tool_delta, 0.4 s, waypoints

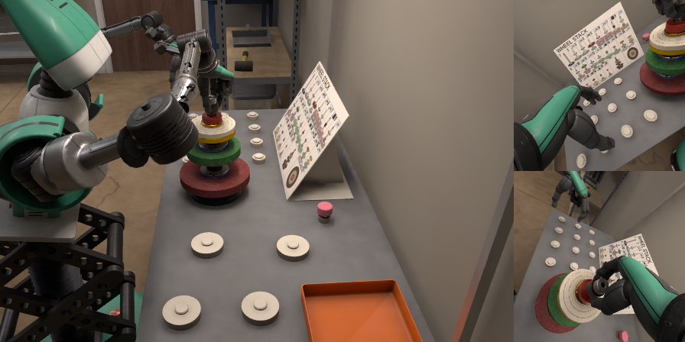R -116 519 1151, -1 100 -1, 36 1 93, 28, tips 14 25 124, 24 68 125, 7 66 125, -10 43 56, -22 41 51. L -218 575 1427, -1 99 -17, -100 0 4, 80, tips 15 1 124, 24 -94 125, 6 -95 125, -10 -40 66, -22 -39 59. Base. Camera 1574, 0 53 85, 100 0 0

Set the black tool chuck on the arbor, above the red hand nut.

R502503500499500605485t504524493i497487497m499492498r500499500l500500500 L499500500500500500499t500500500i500500500m500500500r500500500l500500500 B500500500
